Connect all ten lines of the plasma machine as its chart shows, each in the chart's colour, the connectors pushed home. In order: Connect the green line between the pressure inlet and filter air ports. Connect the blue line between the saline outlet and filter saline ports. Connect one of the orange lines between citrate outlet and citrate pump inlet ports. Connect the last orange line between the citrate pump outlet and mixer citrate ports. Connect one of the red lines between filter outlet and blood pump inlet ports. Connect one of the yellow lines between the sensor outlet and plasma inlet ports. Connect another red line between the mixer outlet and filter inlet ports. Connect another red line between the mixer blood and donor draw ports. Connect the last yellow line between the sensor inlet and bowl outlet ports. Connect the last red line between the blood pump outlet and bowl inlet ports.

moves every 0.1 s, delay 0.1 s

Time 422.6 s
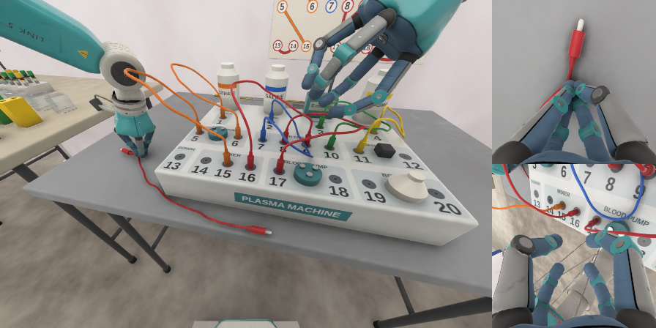C540 R527519306440580498557541428039t500474623i527500624m500526623r473500623e613434280 L428567341474596505447481583000t500506625i505500628m500494628r495500627e405472294 E500541

hold
hold
hold
hold
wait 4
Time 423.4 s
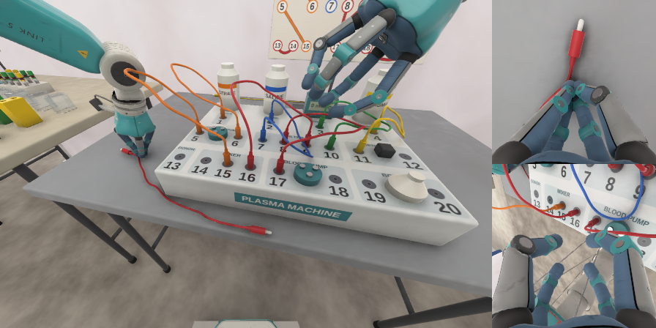C540 R527519306440580498557541428039t500474623i527500624m500526623r473500623e613434280 L428567341474596505447481583000t500506625i505500628m500494628r495500627e405472294 E500541

hold
hold
hold
hold
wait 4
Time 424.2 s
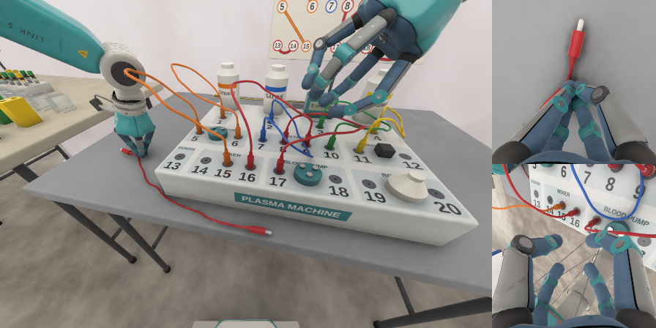C540 R527519306440580498557541428039t500474623i527500624m500526623r473500623e613434280 L428567341474596505447481583000t500506625i505500628m500494628r495500627e405472294 E500541

hold
hold
hold
hold
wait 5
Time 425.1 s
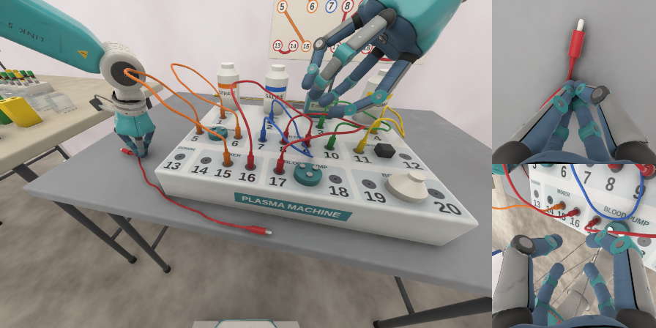C540 R527519306440580498557541428039t500474623i527500624m500526623r473500623e613434280 L428567341474596505447481583000t500506625i505500628m500494628r495500627e405472294 E500541

hold
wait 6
Lt500489494i482500491m500519491r518500491
Lt500501497i497500496m500504496r503500496
Lt500514498i516500498m500485498r486500497
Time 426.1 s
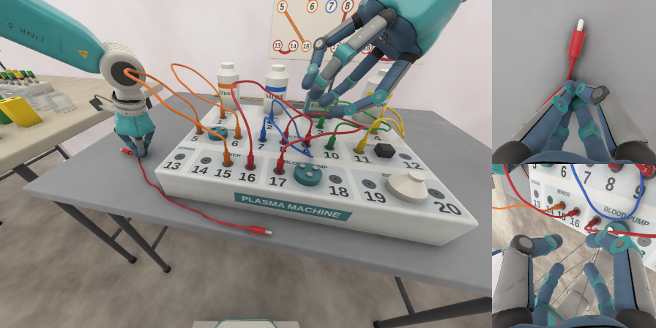C540 R527519306440580498557541428039t500474623i527500624m500526623r473500623e613434280 L428567341474596505447481583000t500507625i506500628m500494628r495500627e405472294 E500541

Lt500516498i521500497m500480497r482500495
Li516500496m500484496
Li510500498m500486497
Lm500489498r494500500
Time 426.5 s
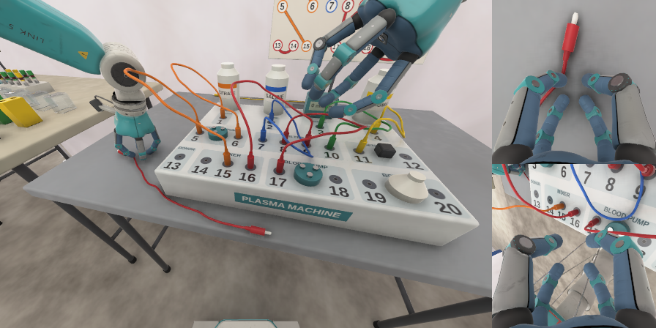C540 R527519306440580498557541428039t500474623i527500624m500526623r473500623e613434280 L428567341474596505447481583028t500522623i521500624m500481623r480500623e405472294 E500541

Lt500501500m500494499
L500496499m500499501
L500493499m500502501
L500488500500501500500
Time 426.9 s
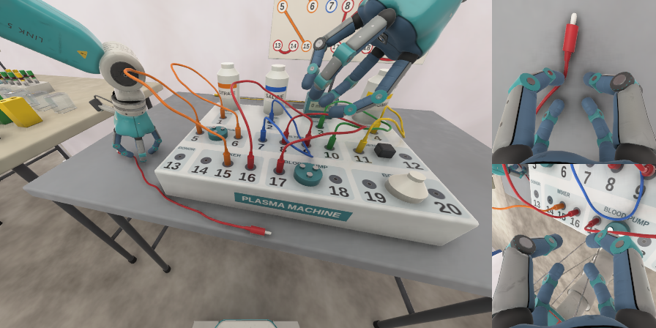C540 R527519306440580498557541428039t500474623i527500624m500526623r473500623e613434280 L428566341474596505447481583037t500524623i524500623m500474622r477500623e405472294 E500541

L500484500499502501500t500502500i501500500m500501500r498500500
L500484500498505502500t500505500i505500500m500496500r495500500
L500486500496509504500
L499489500495512505500
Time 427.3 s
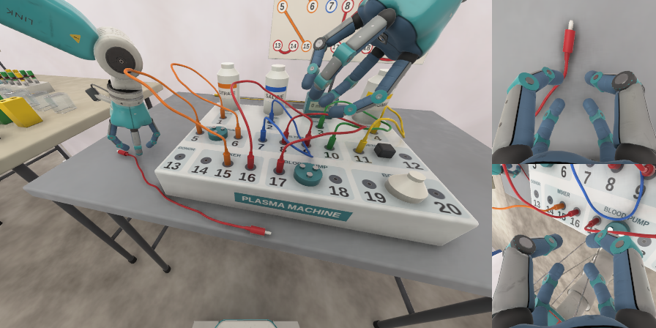C540 R527519306440580498557541428039t500474623i527500624m500526623r473500623e613434280 L428561341472596504453482586040t500527623i526500623m500474623r474500623e404469294 E500541

L499494500494514506500
L499497500493515507500
L499498500493516508500
L499498500493516507500
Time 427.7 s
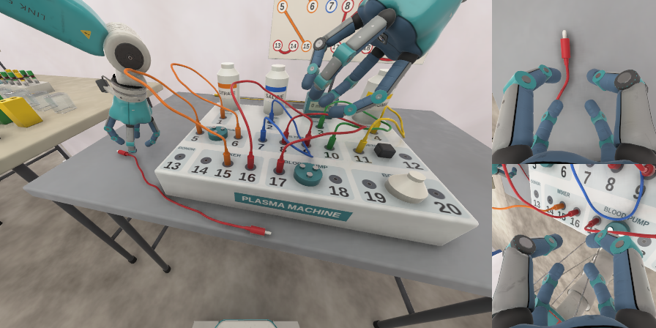C540 R527519306440580498557541428039t500474623i527500624m500526623r473500623e613434280 L428559341463593502474488596044t500529623i529500623m500471623r472500623e407468295 E500541

L499498500494516507500
L499499499494516507500
L499499498493516507500
L499498499493516507500
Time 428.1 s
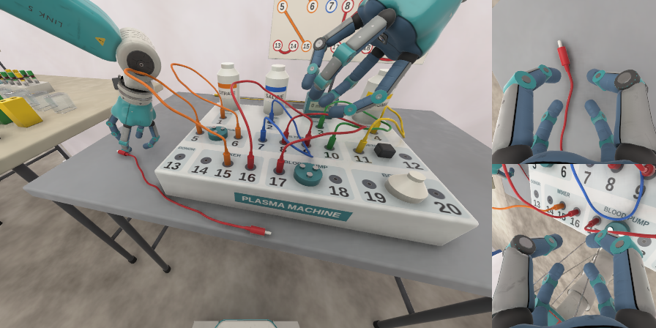C540 R527519306440580498557541428039t500474623i527500624m500526623r473500623e613434280 L427558341454589503499496600044t500529623i529500623m500471623r472500623e412468296 E500541

L499498499493516508500
L499499499494515507500
L499499499494515507500
L498499499493516507500
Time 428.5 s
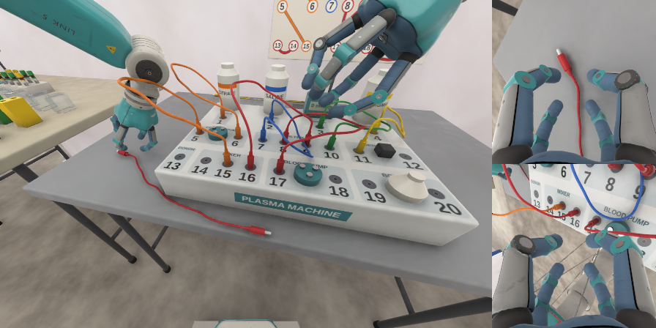C540 R527519306440580498557541428039t500474623i527500624m500526623r473500623e613434280 L426558341446584506523508597044t500529623i529500623m500471623r472500623e416469297 E500541

L499499499493516507500
L499498499493516507500
L499498498493516507500
L499499498494516507500
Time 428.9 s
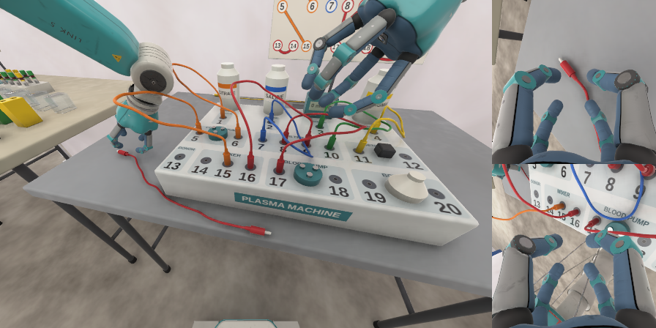C540 R527519306440580498557541428039t500474623i527500624m500526623r473500623e613434280 L426558342439578511544522587044t500529623i529500623m500471623r472500623e419469298 E500541

L499499498494516507500e507497501
L499499499493516507500
L499499499493515507500
L499499498493515507500
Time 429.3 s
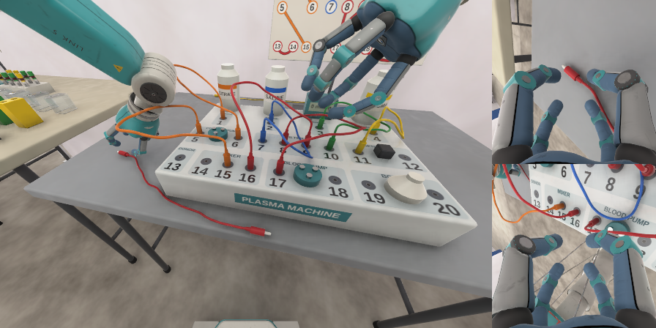C540 R527519306440580498557541428039t500474623i527500624m500526623r473500623e612435280 L425559341434573519560536571044t500529623i529500623m500471623r472500623e421468298 E500541

L498498499494516507500
L498499499494515506500
L498499498495513506500
L498498498496509505500e498503500
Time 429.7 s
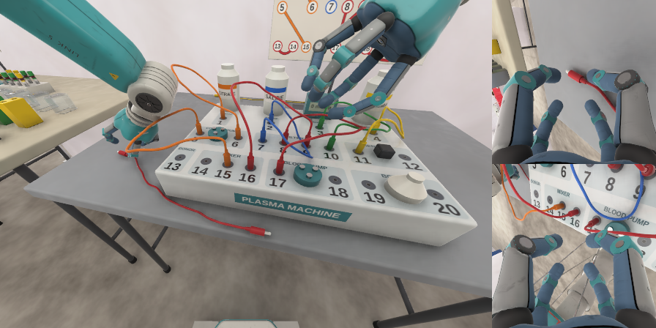C540 R527519306440580498557541428039t500474623i527500624m500526623r473500623e613435281 L424559341432568528570549552044t500529623i529500623m500471623r472500623e423467298 E500541

L498498499497505503500
L498499499499503501500
Le495501499
hold
